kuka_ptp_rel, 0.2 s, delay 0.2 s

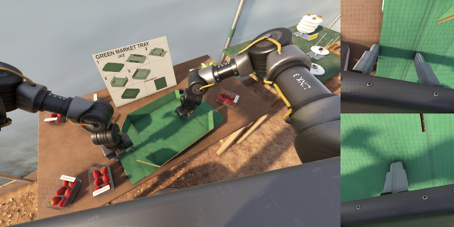R joints 89 20 -126 97 -46 -15 -40, 534 -160 17, 20 8 -98, 41 -91 1, 0. L joints 88 19 -126 121 -56 -21 31, 374 158 22, 2 -4 -100, 42 -90 4, 67. Torso joints 823. Base. Camera 117 -11 659, 57 -10 -82, -18 -98 0

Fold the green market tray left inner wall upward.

R: PTP_REL {A1 0.02, A2 -0.02, A3 0.01, A4 0.07, A5 -0.04, A6 -0.05, A7 0.07}
L: PTP_REL {A1 -0.57, A2 0.51, A3 -0.30, A4 -0.07, A5 0.32, A6 -0.65, A7 -0.69}
L: GRIP(66.1)
